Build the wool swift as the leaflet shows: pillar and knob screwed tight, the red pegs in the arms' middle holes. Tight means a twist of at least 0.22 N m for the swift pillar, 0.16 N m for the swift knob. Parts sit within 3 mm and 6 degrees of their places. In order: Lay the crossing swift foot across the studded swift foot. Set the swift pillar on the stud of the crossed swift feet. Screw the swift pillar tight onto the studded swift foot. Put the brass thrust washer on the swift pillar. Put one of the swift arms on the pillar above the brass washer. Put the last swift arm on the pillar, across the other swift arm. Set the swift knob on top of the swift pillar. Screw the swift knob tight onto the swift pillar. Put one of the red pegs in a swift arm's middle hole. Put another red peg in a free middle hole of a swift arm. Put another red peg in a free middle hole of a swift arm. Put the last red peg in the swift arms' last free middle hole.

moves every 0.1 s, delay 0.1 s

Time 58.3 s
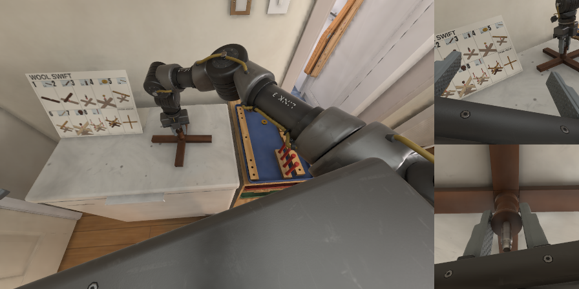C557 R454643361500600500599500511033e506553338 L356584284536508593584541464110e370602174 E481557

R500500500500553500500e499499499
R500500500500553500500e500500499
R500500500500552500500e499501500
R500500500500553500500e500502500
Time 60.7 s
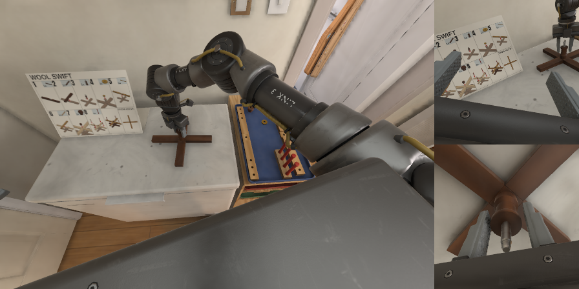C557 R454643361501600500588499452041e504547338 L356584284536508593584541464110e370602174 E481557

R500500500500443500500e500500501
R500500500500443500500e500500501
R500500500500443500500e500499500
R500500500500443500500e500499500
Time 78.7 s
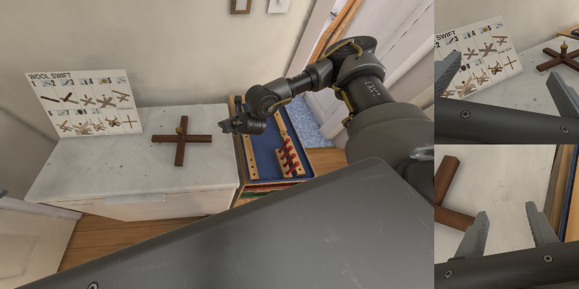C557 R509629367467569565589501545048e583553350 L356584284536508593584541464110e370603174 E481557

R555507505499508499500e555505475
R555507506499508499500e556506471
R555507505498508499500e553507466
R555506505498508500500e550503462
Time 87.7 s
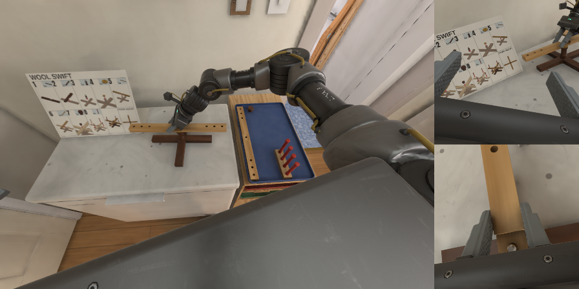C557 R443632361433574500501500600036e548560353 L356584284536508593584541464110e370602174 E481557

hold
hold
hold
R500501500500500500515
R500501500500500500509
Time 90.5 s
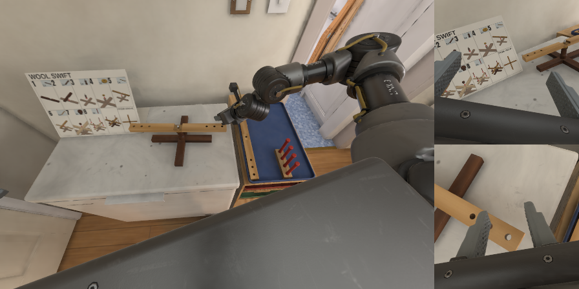C557 R503619368457571556580500560045e591549348 L356584284536508593584541464110e370602174 E481557

R537520504501520500500e492501504
R535525503501520500500e484505505
R534530503501519499500
R532533503501519499500
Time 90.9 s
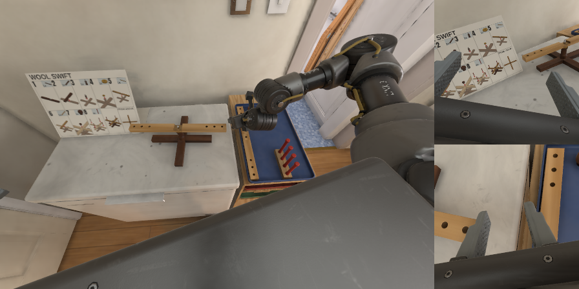C557 R519628369475570566594501535045e590551348 L356584284536508593584541464110e370602174 E481557

R530534503500519499500e465512510
R524532504500515499500e470509507
R516527505501510499500e482511504
R509517503e492509501
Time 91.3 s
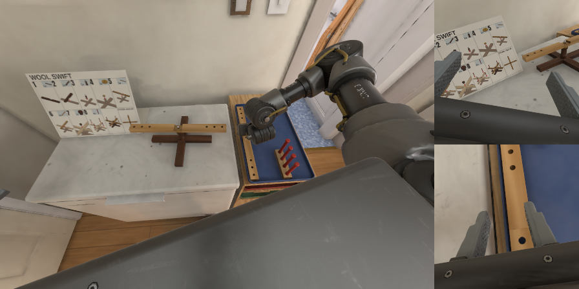C557 R532641370492570571599501510045e579556351 L356584284536508593584541464110e370602174 E481557

hold
hold
R500500500
hold
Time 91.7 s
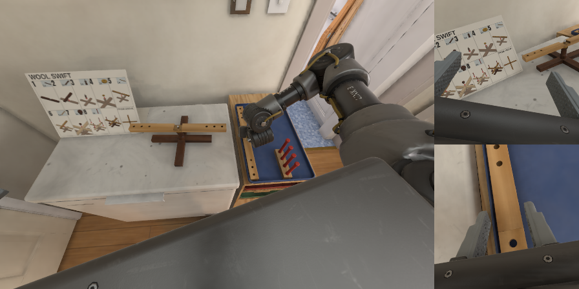C557 R534645371495569572600500506045e577558351 L356584284536508593584541464110e370602174 E481557

hold
R500501500500501500496
R500502501
R499503502500500500500
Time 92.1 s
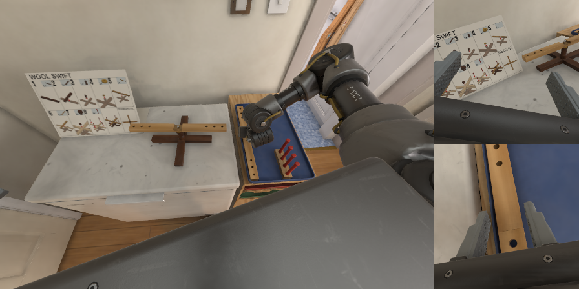C557 R534645371496569572600500505045e577558351 L356584284536508593584541464110e370602174 E481557

R500504503
R500505503
R500505502
R500504502e510506497
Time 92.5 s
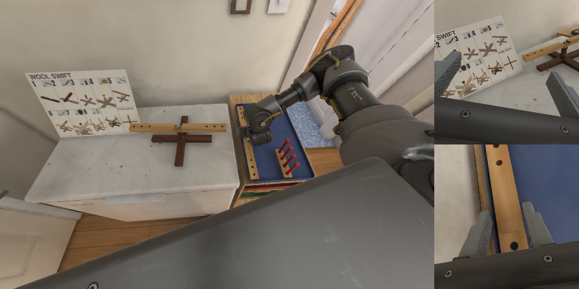C557 R534647372496569572600500505041e578559351 L356584284536508593584541464110e370602174 E481557

R500504502e512508496
R500504502e510507496
R500503501e506504498
R500503500
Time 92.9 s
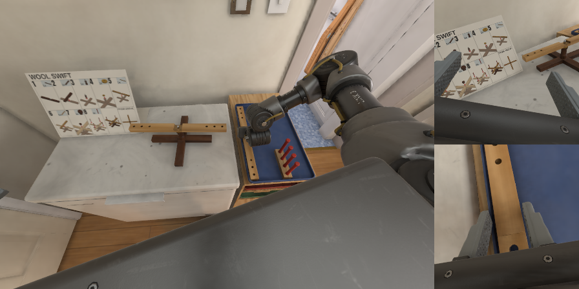C557 R534649373496569572600500505041e582562350 L356584284536508593584541464110e370602174 E481557

hold
R499502500
R500502500
R500500500
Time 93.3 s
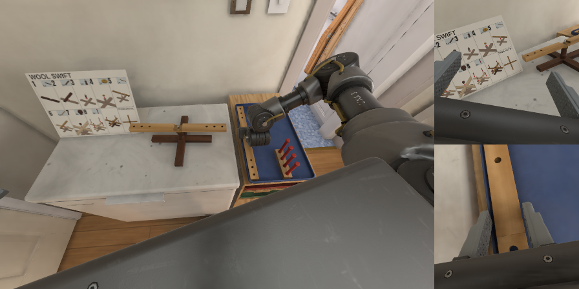C557 R533650373496569572600500505041e583562349 L356584284536508593584541464110e370602174 E481557

hold
R500500500
hold
hold
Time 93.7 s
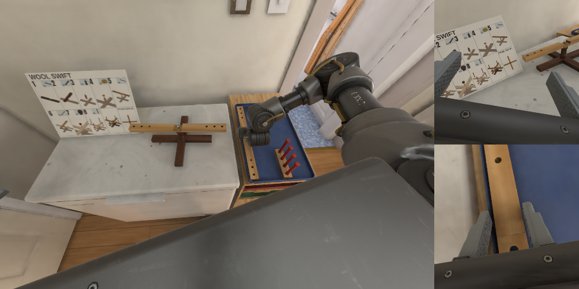C557 R533650373496569572600500506041e583562349 L356584284536508593584541464110e370602174 E481557

hold
hold
R502500500
R504500500
R505500500500500499500
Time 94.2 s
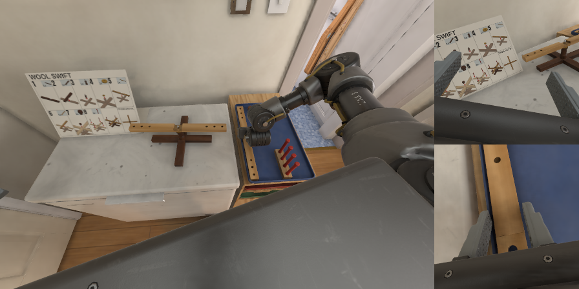C557 R534650373496569572600500505041e583562349 L356584284536508593584541464110e370602174 E481557

R506500500
R506500500
R506500500
R504501500
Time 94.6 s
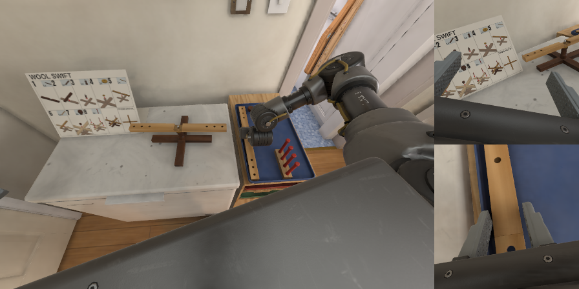C557 R536650373496569572600499505041e586561349 L356584284536508593584541464110e370602174 E481557

hold
R500503500
R500504500
R500505500
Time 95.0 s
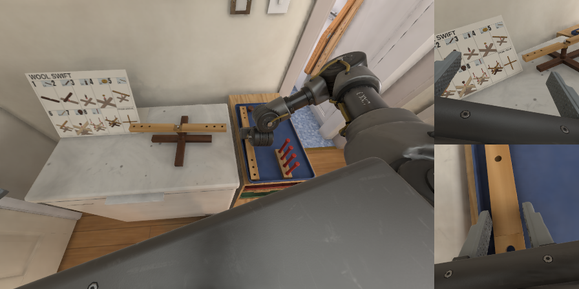C557 R537651373497569572600499505041e587561348 L356584284536508593584541464110e370602174 E481557

R500505500e505506497
R500505500e507507496
R500504500e507506497
Re504504498
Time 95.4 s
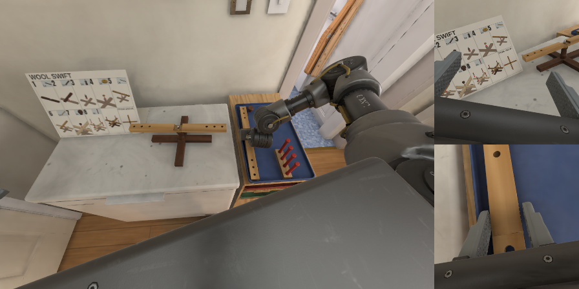C557 R537653373497569572600499505041e588564347 L356584284536508593584541464110e370602174 E481557

hold
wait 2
R500500500
R500500500500500500460
hold
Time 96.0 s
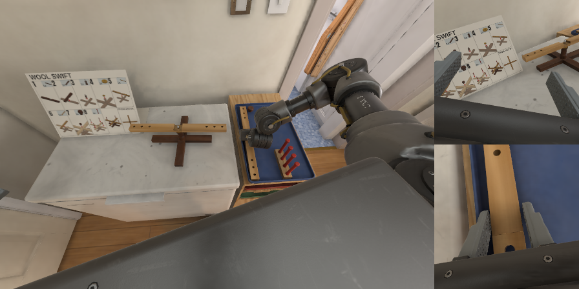C557 R537653373497569572600499505041e589565347 L356584284536508593584541464110e370602174 E481557

R500500500
hold
hold
hold
R500488500
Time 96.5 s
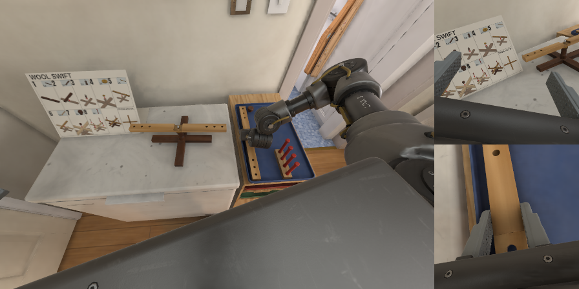C557 R537653373497569572600499505036e589565347 L356584284536508593584541464110e370602174 E481557

R498474499499500500500e493492504
R490465500e467476515
R480460501e440459520
R471458502e425445518
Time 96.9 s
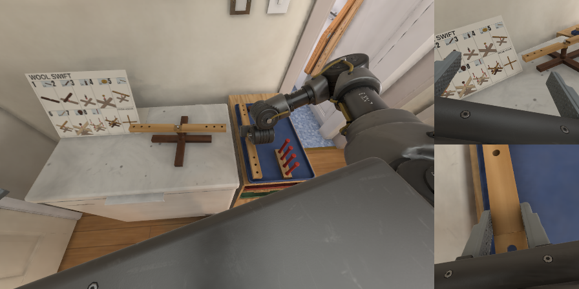C557 R534645372495570571600501506036e584560349 L356584284536508593584541464110e369602174 E481557

R465460502501502499500e420439508
R460465501e422443498
R457470500500502499500e427448489
R453477500e431456482
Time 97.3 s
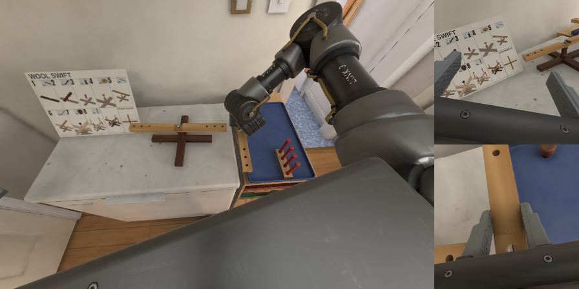C557 R521628373497570572600500504036e554536353 L356584284536508593584541464110e370602174 E481557

R450485500500501500500e444473482
R447491500e454490484
R447495500500501500500
R448497500
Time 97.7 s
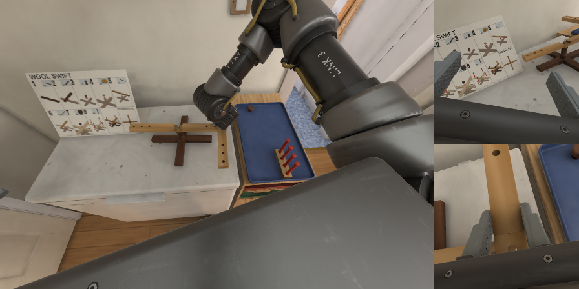C557 R499621373499570572600499502036e528524346 L356584284536508593584541464110e370602174 E481557

R448499499
R447499499500500501500
R447499499500501501500
R448500499
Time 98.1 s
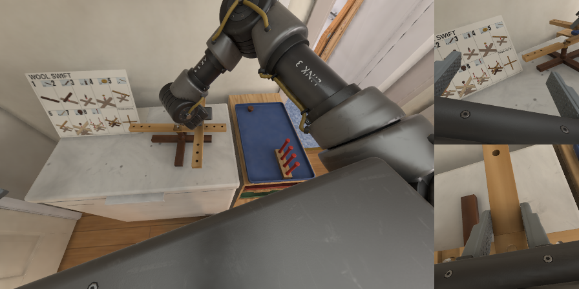C557 R476621373500570571600499501036e513527340 L356584284536508593584541464110e370602174 E481557

R451502499
R464507499501500500500
R477511499
R490509500
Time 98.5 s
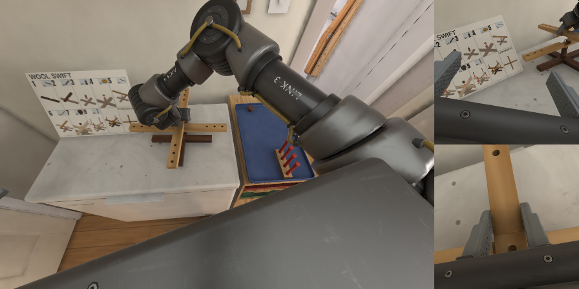C557 R457622373501570572600499500036e500534333 L356584284536508593584541464110e370602174 E481557

R498503500
hold
hold
hold
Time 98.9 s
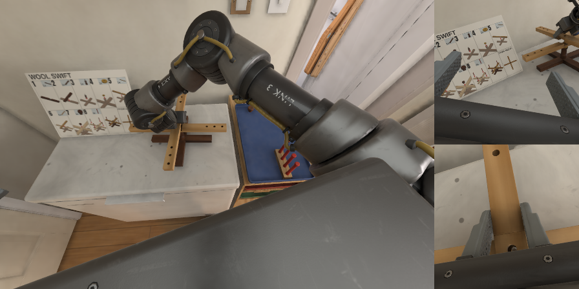C557 R453625373501569572600499500036e497537331 L356584284536508593584541464110e370602174 E481557

hold
hold
R501501499499501501500
R501503499
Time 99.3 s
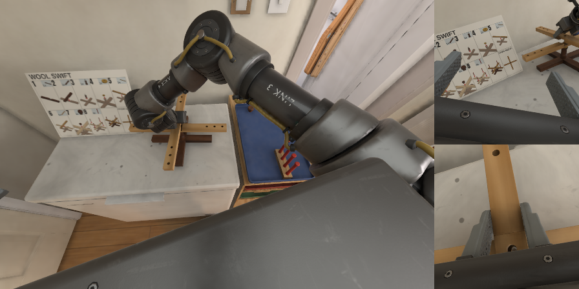C557 R454625373501569572600499500036e497536331 L356584284536508593584541464110e370602174 E481557

R500504499
R500504499
R500505499
R500505500
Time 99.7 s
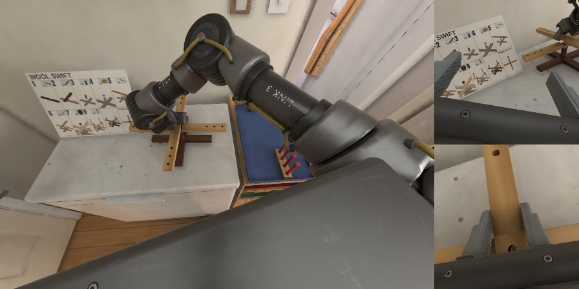C557 R454627372501570571600500499036e497538331 L356584284536508593584541464110e370602174 E481557

R501505500
R501504499
R500503499
R500502500
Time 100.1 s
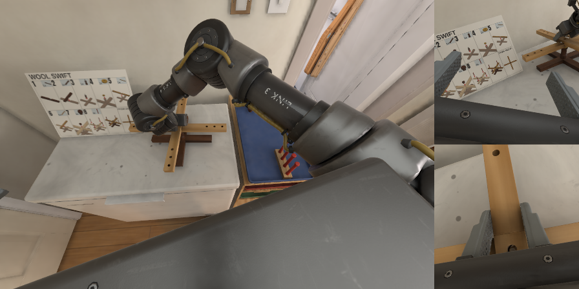C557 R454629372501570571600500499036e497540331 L356584284536508593584541464110e370602174 E481557

hold
R501501500
hold
hold
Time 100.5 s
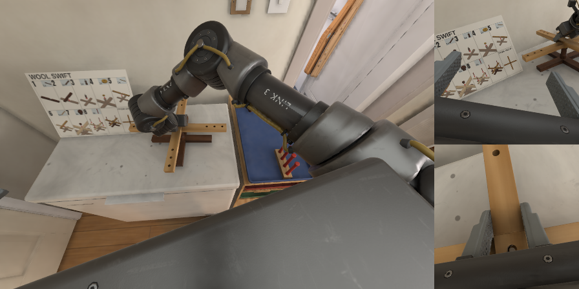C557 R454630372501570571600500499036e497540332 L356584284536508593584541464110e370602174 E481557

R501501501
R500501501
R499501500
R499500499
R500500498
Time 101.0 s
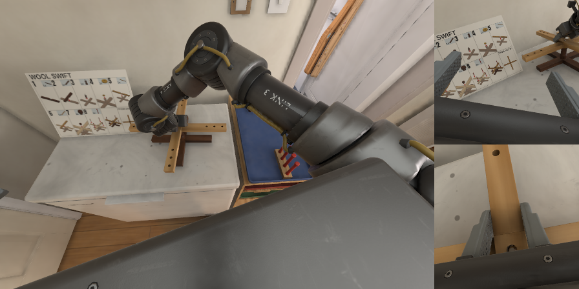C557 R453630373501570571600500499036e497541332 L356584284536508593584541464110e370602174 E481557

R500501499
hold
R500502500
R500503500e501506502
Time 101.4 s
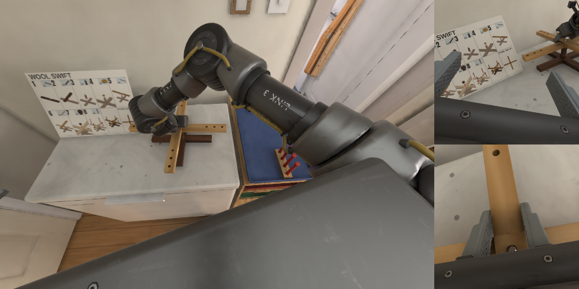C557 R454630372501570571600500499036e496541331 L356584284536508593584541464110e370602174 E481557

R500504500e503508503
R500503500e504509504
R500502500
hold
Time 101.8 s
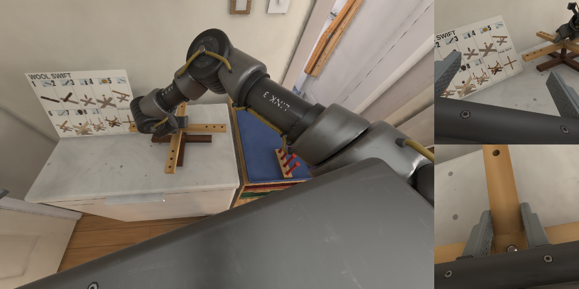C557 R453632372501570571600500499036e497544332 L356584284536508593584541464110e370602174 E481557

hold
hold
R500501500500500500515
R500501500500500500509
hold
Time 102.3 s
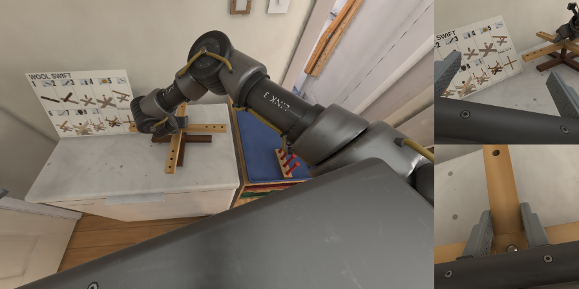C557 R453632372501570572600500499037e498544333 L356584284536508593584541464110e370602174 E481557

hold
hold
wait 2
R501487498
R505477497499500500500
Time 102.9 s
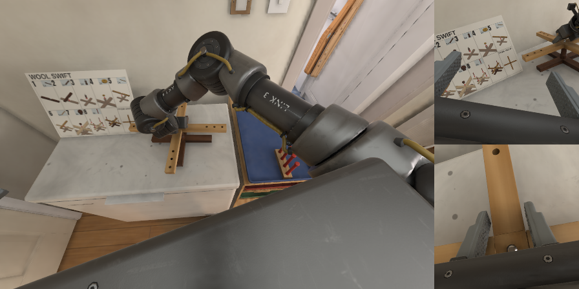C557 R453632372501570571600500499045e498545333 L356584284536508593584541464110e370602174 E481557

R519482504495499500500
R536494513491499500500
R545503520489499500500
R547507522489499500500
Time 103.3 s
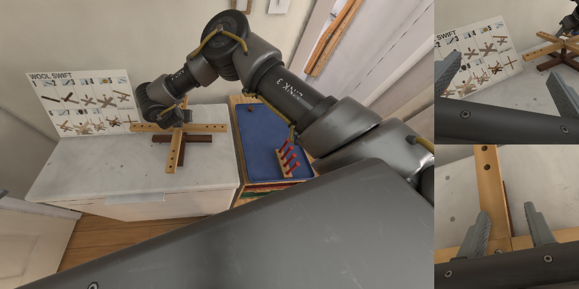C557 R462626374500574567600500500045e508537339 L356584284536508593584541464110e370602175 E481557

R547508521488499500500
R546507520488499500500e555494519
R545506520488499500500
R546506521488499500500
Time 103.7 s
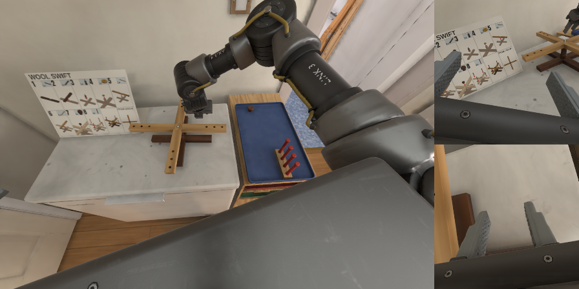C557 R481629383499585553600500502045e531535349 L356584283536508593584541464110e370602174 E481557

R547507521488499500500
R547507521489499499500
R547507520489499499500
R546506520488499500500e537510502
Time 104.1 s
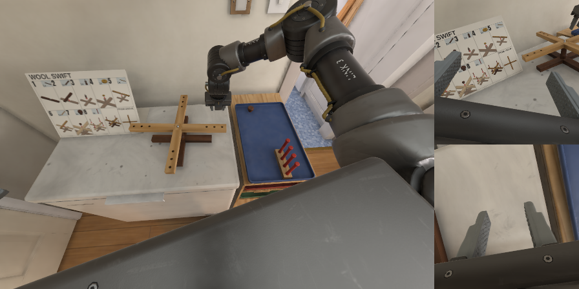C557 R501632392499593538600500503045e552535353 L356584283536508593584541464110e370602174 E481557

R546506521488499500500
R547506521489499499500
R547506520489499499500
R547506520488499499500
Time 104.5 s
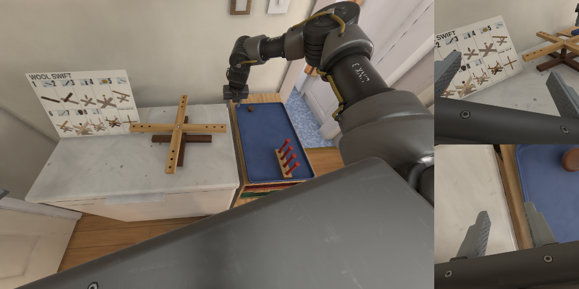C557 R521635401499598521600500505045e565539353 L356584284536508593584541464110e370602174 E481557

R545506520489499499500
R542508519490499499500e488521502
R532511514492499499500e481528503
R520513509495500500500
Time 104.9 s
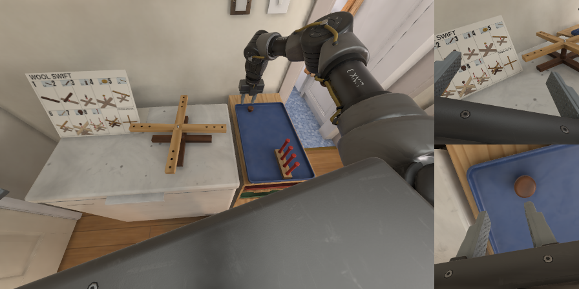C557 R541638409500600505600500507045e564544354 L356584284536508593584541464110e370602174 E481557

R510509505498500499500
hold
hold
hold
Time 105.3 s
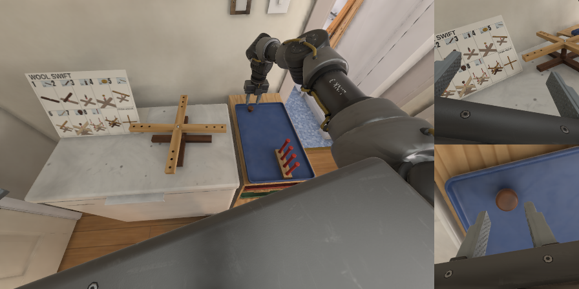C557 R546641412500600499600500507045e559551354 L356584284536508593584541464110e370602174 E481557

R501510500
R501520501
R501524500
R500521501501500501500
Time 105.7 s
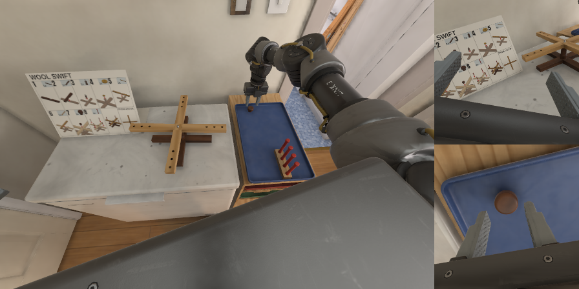C557 R546645412501600500600499507045e557555354 L356584284536508593584541464110e370602174 E481557

R500518500
R500514500
R500508500
R500503500
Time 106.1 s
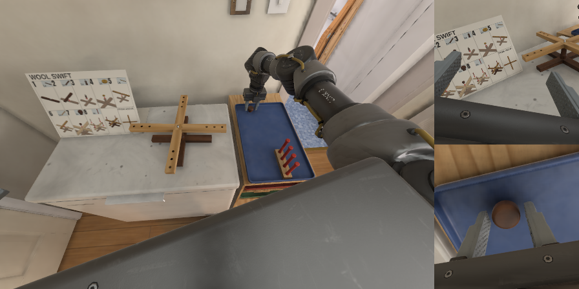C557 R546653412500600500600500507045e555561353 L356584284536508593584541464110e370602174 E481557

hold
hold
R501500500500500500460
R500500500500500500460
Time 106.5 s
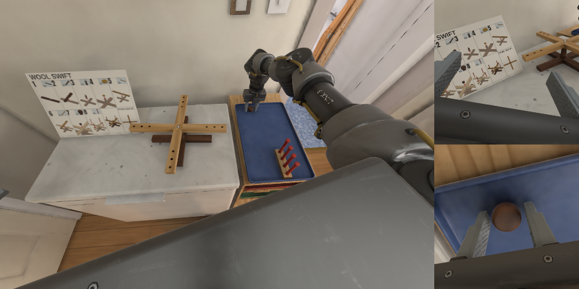C557 R546654412500600500600500507045e555561353 L356584284536508593584541464110e370602174 E481557

R500500500500500500460
R500500500500500500465
hold
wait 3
R499486500
